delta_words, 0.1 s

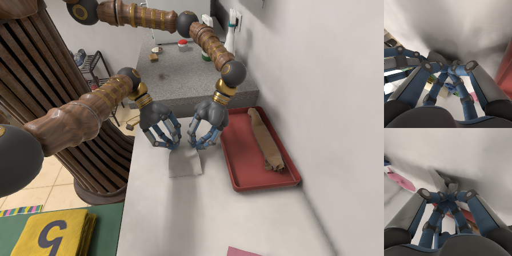R -94 536 412, 50 75 -44, 65 1 76, 1, tips 0 -13 175, 11 1 174, -1 8 173, -10 -2 173. L -12 535 408, -47 79 -40, 65 62 44, 2, tips 0 10 174, 11 2 175, 0 -11 174, -12 3 174. Base. Camera 1419, -4 74 68, 100 5 0

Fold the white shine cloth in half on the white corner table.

R right 1 down 8 away 13 tipaway 1 close 1t500513492i481499488m501483489r517502489 L right 1 down 8 away 12 tipaway 1 close 2t500490494i480498487m500520487r520496487 B500500500
